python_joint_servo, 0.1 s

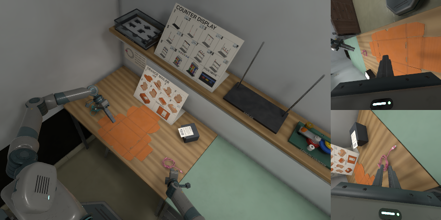R joints 95 54 -132 115 25 -26 -19, 634 -240 914, 55 38 -75, -62 -42 -66, 17. L joints 57 55 -64 80 117 -71 11, 630 301 946, 0 -71 -71, 0 71 -71, 0. Torso joints 791. Base. Camera 145 -397 2308, 49 30 -82, 64 -76 11
right.servo_j([1.661, 0.934, -2.300, 2.007, 0.431, -0.455, -0.331])
right.gripper.move(0.017)
left.servo_j([0.994, 0.967, -1.119, 1.396, 2.035, -1.240, 0.194])
left.gripper.move(0.000)
torso.move(0.791)
base.move(0.000, 0.000, 0.000)

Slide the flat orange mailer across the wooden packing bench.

right.servo_j([1.668, 0.931, -2.242, 2.036, 0.569, -0.514, -0.249])
right.gripper.move(0.000)
left.servo_j([0.996, 0.970, -1.118, 1.400, 2.036, -1.242, 0.198])
torso.move(0.789)
